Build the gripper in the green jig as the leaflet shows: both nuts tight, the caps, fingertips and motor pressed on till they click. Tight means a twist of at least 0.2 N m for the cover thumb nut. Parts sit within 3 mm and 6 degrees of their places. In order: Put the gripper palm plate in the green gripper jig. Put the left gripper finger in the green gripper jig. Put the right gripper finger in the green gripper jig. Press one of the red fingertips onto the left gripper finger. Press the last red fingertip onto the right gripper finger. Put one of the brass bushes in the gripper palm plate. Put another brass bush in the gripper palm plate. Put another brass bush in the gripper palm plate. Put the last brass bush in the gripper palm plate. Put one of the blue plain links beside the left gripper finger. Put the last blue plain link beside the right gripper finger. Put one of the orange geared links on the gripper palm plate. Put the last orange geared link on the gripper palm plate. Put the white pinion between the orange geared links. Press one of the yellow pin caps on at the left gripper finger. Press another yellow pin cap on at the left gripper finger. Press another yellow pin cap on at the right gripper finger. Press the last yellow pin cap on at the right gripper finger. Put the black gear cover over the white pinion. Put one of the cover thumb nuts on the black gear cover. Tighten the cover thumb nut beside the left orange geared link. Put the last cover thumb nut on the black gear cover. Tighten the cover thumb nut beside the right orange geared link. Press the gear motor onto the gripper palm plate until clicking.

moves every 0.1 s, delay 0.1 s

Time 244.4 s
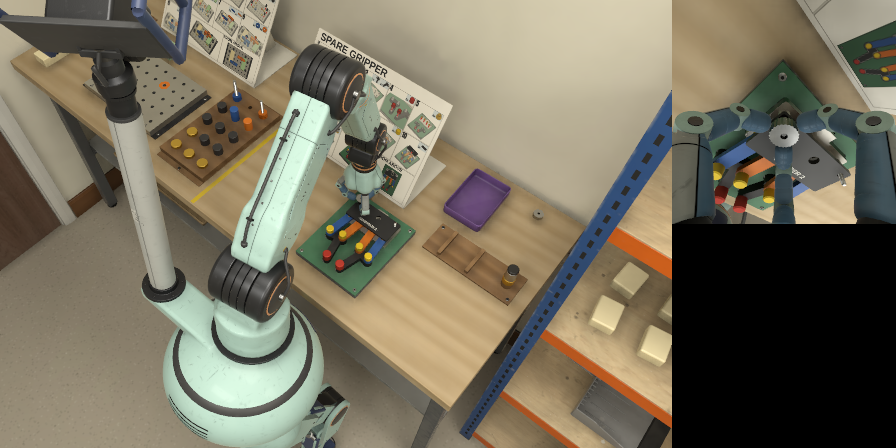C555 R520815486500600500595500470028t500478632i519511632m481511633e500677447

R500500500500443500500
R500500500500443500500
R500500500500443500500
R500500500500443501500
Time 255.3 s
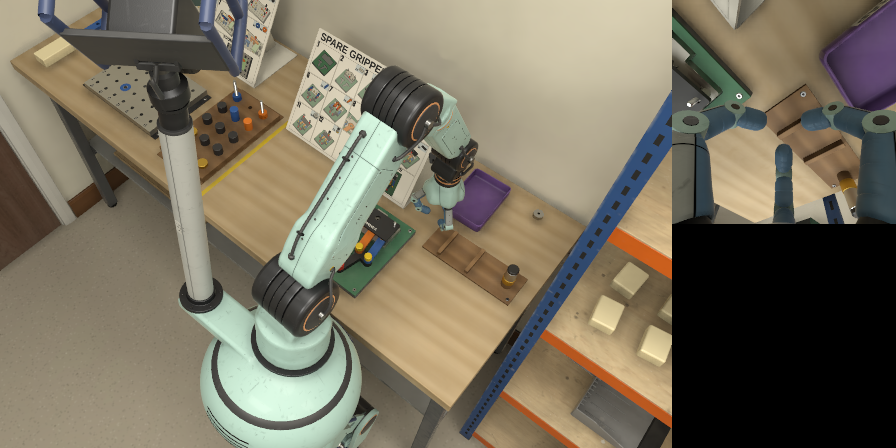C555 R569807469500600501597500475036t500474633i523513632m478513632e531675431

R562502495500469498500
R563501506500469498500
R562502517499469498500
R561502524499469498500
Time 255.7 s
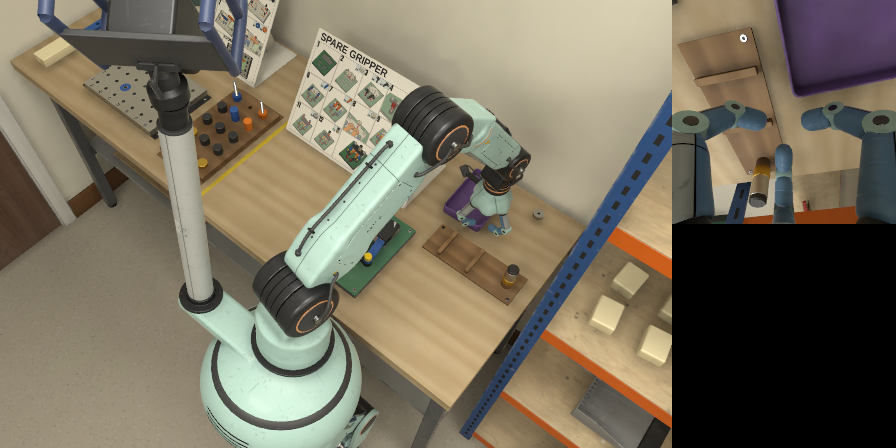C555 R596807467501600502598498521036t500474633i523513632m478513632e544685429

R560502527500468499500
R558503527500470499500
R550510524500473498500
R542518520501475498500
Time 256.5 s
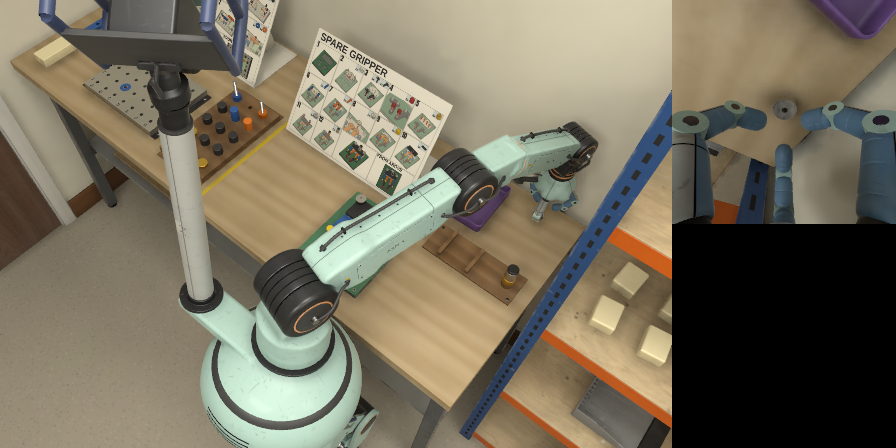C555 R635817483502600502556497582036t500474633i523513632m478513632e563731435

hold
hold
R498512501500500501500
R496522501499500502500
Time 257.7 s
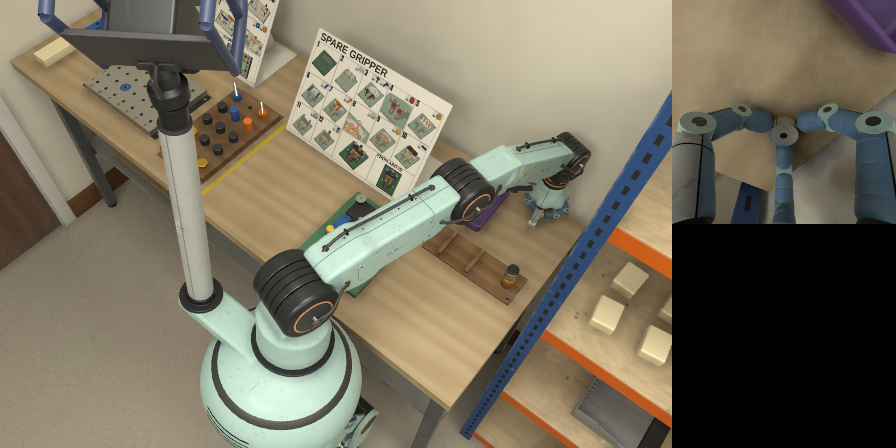C555 R634825483501600501555498584023t500481633i518510633m483510633e564738436

Rt500503495i493496493m507495493
Rt500508493i488493489m512492489
R500498500i488493491
R500486500i489494493m511494493
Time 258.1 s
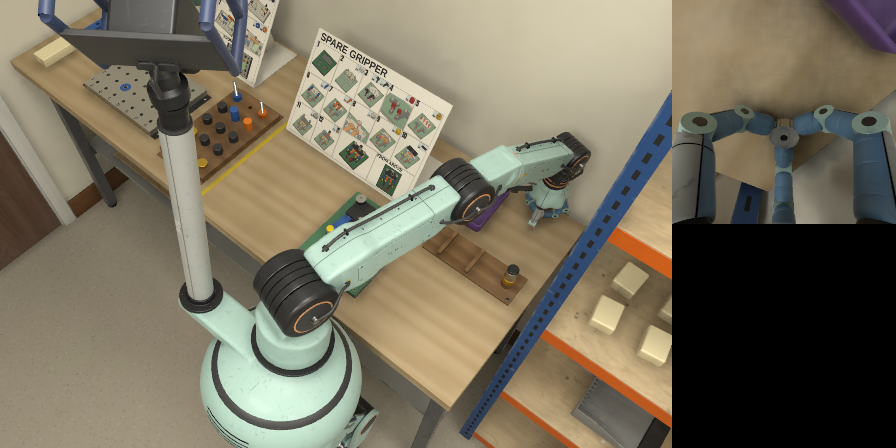C555 R634825483501600501555498584020t500482631i516509631m484509631e564738436

R498472499500498500500
R490465498500486500500
R479467497500473500500
R461474494499462500500
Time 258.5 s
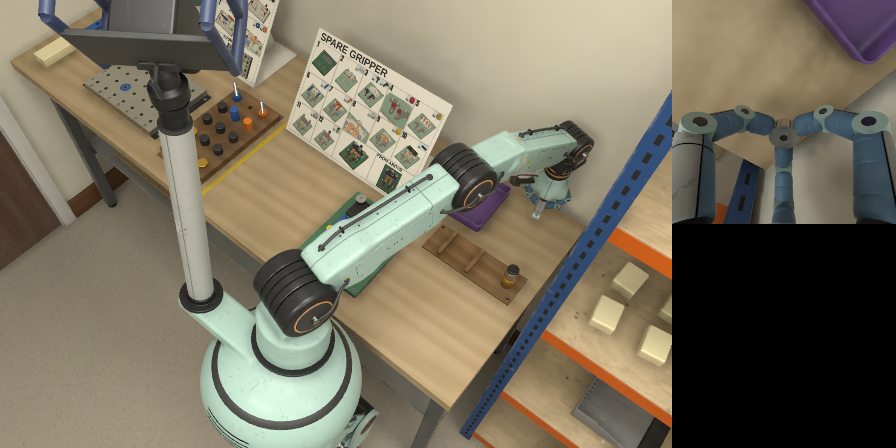C555 R631814483502600501542498591020t500482631i516509630m484509631e562726436

R446484491499455500500
R437491490499450500500
R433496490499448501500
R433499489498449501500
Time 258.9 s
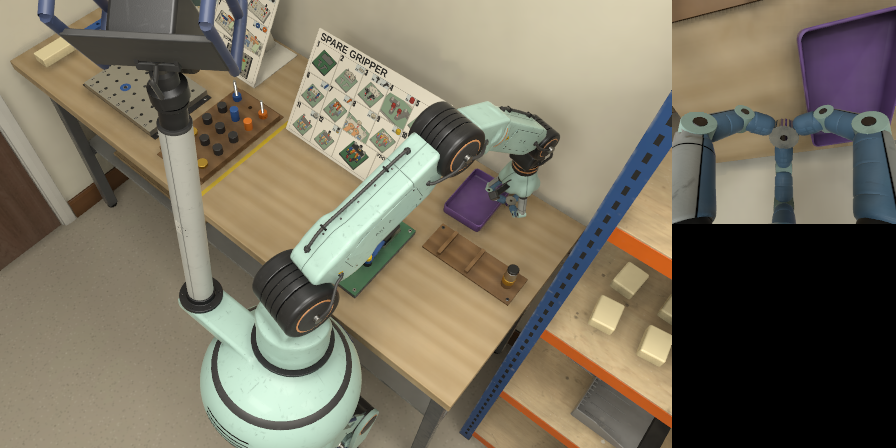C555 R607807479502600502474499597020t500482631i516509630m485509631e551698435

R435499489498450501500
R433499490499448501500
R434499490499449501500
R435499489499449501500
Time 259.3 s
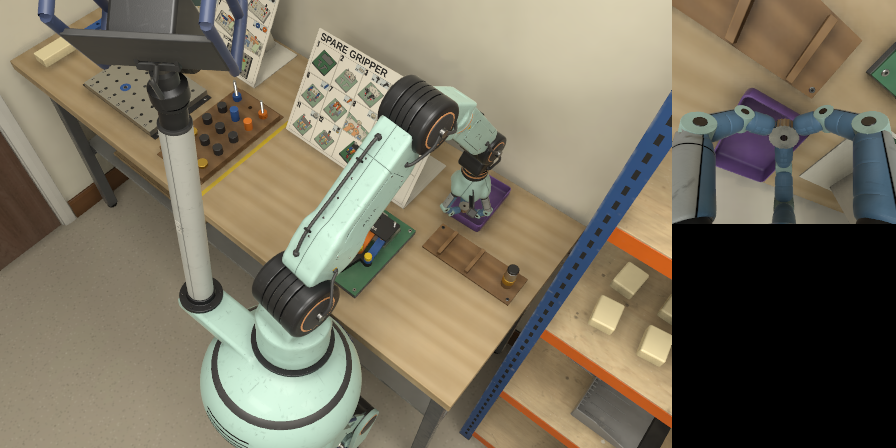C555 R578807475502600501414501551020t500482631i516509630m485509631e537682433

R435499489499449502500
R438500490499452502500
R442501491499455501500
R458505494500468501500
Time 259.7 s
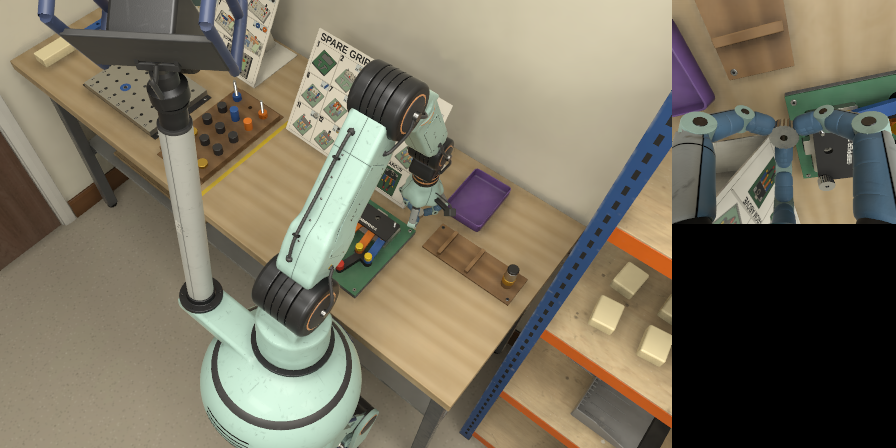C555 R551807470501600500402501478020t500482631i516509630m485509631e524672432

R474509496500483501500
R487509498500493501500
R496505500
R500502500
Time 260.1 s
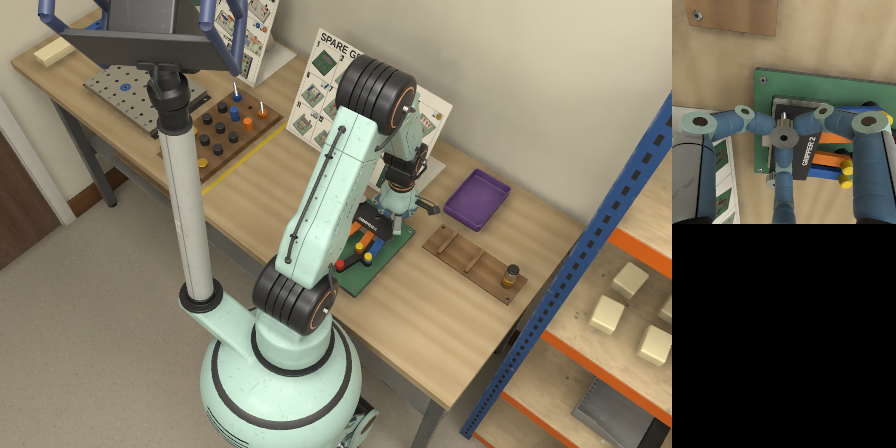C555 R540810469500600500410501455020t500482631i516509630m485509631e519670433

hold
hold
hold
R500502501
R500504501500499500500t500508495i490494495
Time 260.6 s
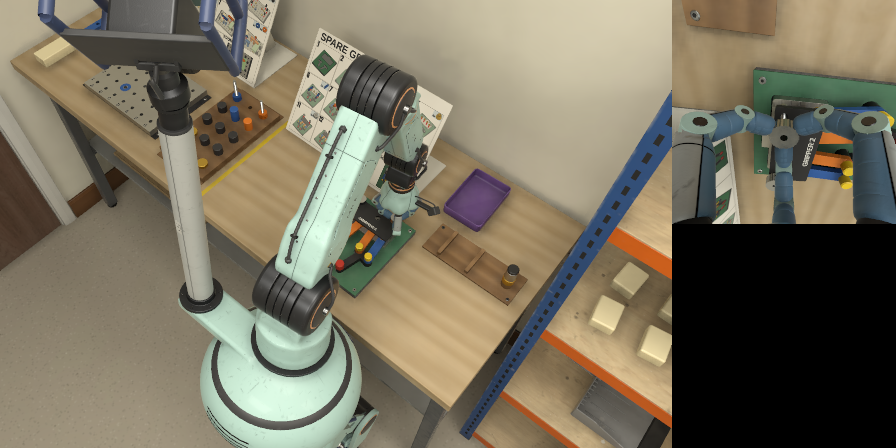C555 R540810469500600500410500456020t500482631i516509630m485509631e519671433

R500504501500493500500
R500504501500486500500
R499504500500482500500
R499504500500482500500t500508495i489494493m510493494
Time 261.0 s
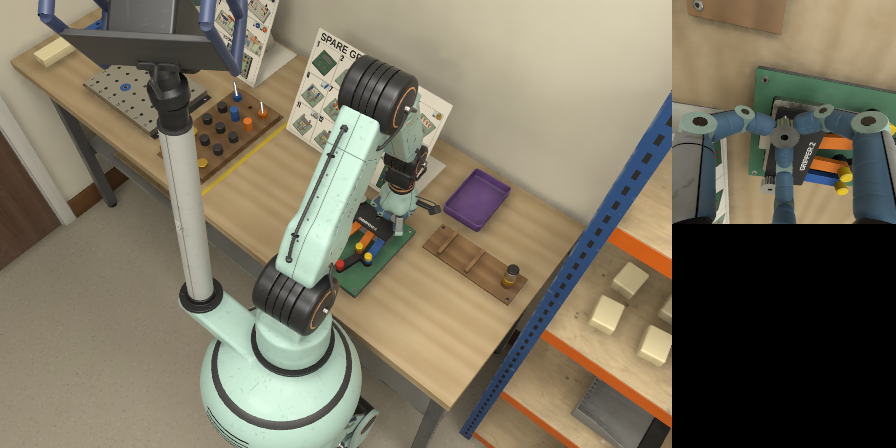C555 R540812469500600500415500447020t500482631i517509632m485509631e520672434

R500505500500489500500
R500505500500496500500
R500504500
R500502500
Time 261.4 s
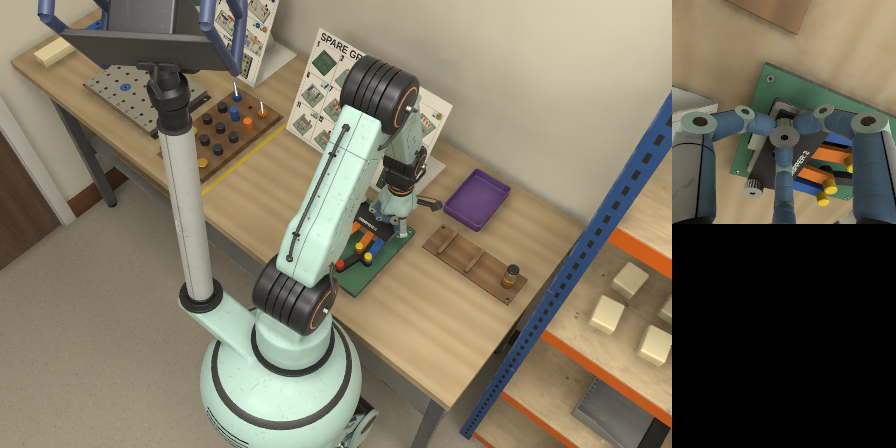C555 R540814469500600500426500433020t500482631i516509632m485509631e521673436

hold
hold
R500501500500517500500
R500502500500534500500
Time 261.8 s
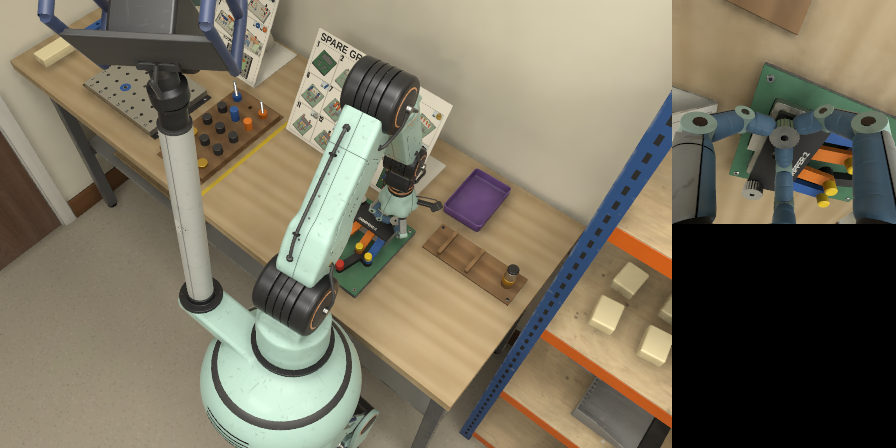C555 R540814469500600500424500435020t500482631i516509631m485509631e521673436

R500502500499546500500t500507496i489495494m509494494
R500501500499552500500
R500501500500555499500
R500501500500555499500i490496494m508494495
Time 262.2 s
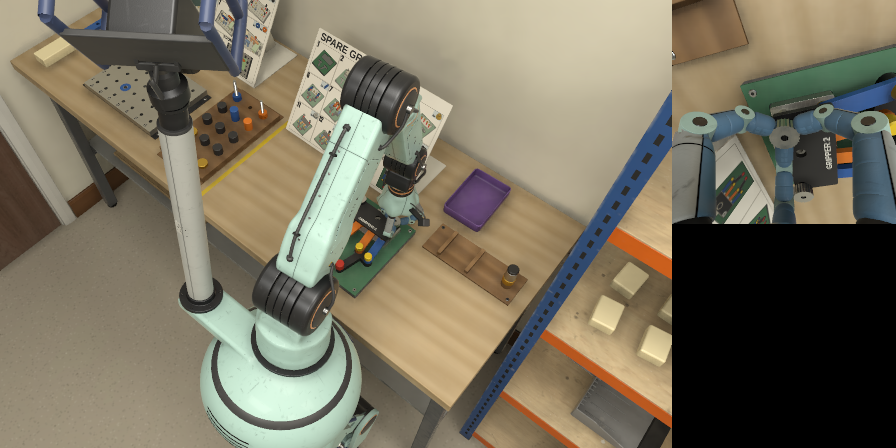C555 R540815469500600500400500499020t500482630i516509631m485509631e521674436

R500501500500555500500
R500502500500555500500
R500501500500555500500
R500501500500556500500
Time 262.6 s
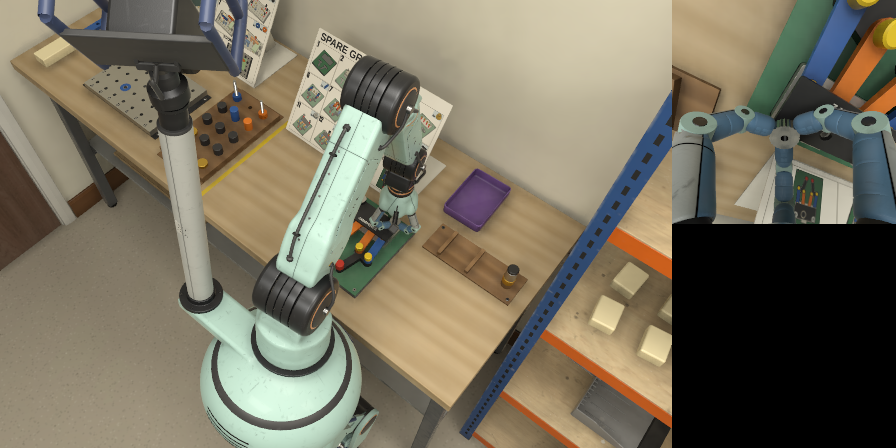C555 R540815469500600500431500573020t500482630i516509631m485509631e521673436

R500502500499555500500
R500501500499554500500
R500501500500556500500
R500501500500555500500
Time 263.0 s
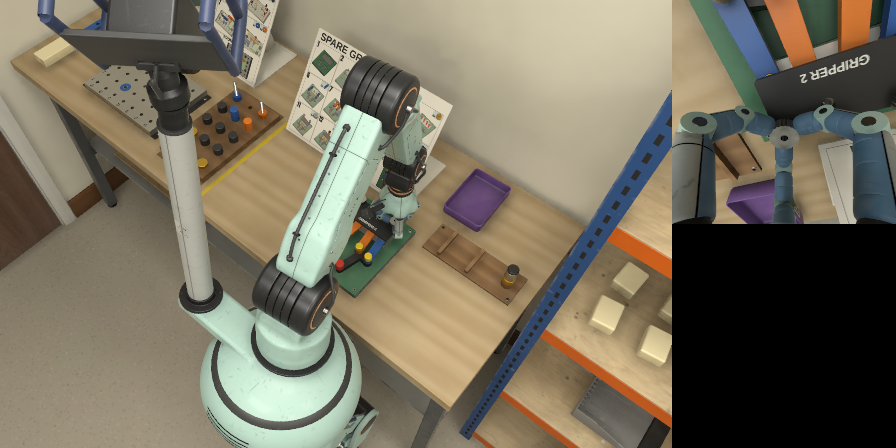C555 R540815469500600500506500600020t500482631i516509631m485509631e521674436

R500501500500556500500
R500501500500555500500
R500501500500555500500
R500501501499555500500
